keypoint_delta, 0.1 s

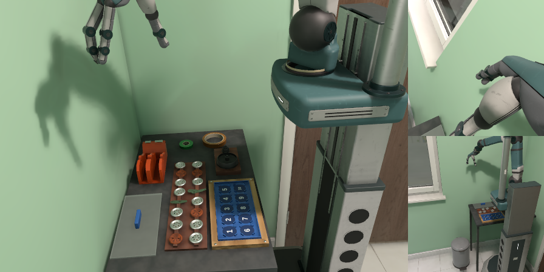R -129 149 554, 1 100 -1, -81 0 -59, 96, tips 15 -12 123, 21 106 124, 4 106 125. Base. Camera 1550, -3 51 86, 100 6 0

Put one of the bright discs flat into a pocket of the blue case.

R501499500500501500500501500 B481500500
